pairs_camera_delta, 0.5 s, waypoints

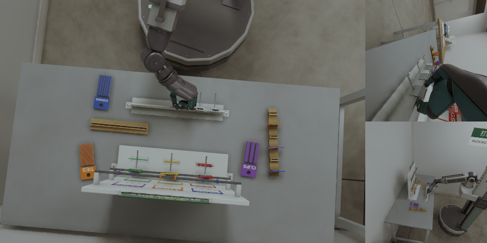R 9 -52 1275, -5 73 69, 100 8 -1, 17, tips 15 22 122, 15 73 123, 6 36 87, -9 32 78, -18 32 70. Base. Camera 2066, 0 -10 -99

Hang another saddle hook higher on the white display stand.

position x=+0 y=-1 z=+2 rotation rx=+0.1 ry=+0.0 rz=+0.0 grip=-8 thumb thumb_x=+0 thumb_y=+6 thumb_z=+0 index index_x=+0 index_y=-4 index_z=+0 middle middle_x=+0 middle_y=+1 middle_z=+0 ring ring_x=+1 ring_y=-1 ring_z=+0 little little_x=+1 little_y=+0 little_z=+0 | base forward=+0 left=+0 turn_left=+0.0
